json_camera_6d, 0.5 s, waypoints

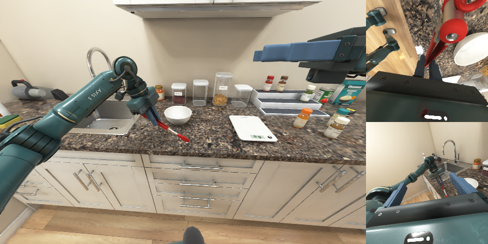R 148 -121 221, -93 -14 35, 37 -42 83, 110. L -107 -4 484, 32 75 58, 39 -66 64, 12. Camera 1296, 0 -84 -55
{"right": {"position": [0.148, -0.121, 0.221], "rotation": [-0.025, -0.897, -0.441, 0.375, -0.418, 0.828], "gripper": 0.110}, "left": {"position": [-0.107, -0.004, 0.484], "rotation": [-0.864, -0.018, 0.503, 0.387, -0.663, 0.641], "gripper": 0.012}}

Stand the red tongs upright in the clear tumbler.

{"right": {"position": [0.148, -0.122, 0.221], "rotation": [-0.025, -0.897, -0.441, 0.375, -0.417, 0.828], "gripper": 0.110}, "left": {"position": [-0.149, -0.100, 0.486], "rotation": [-0.686, -0.562, 0.463, 0.723, -0.597, 0.346], "gripper": 0.007}}
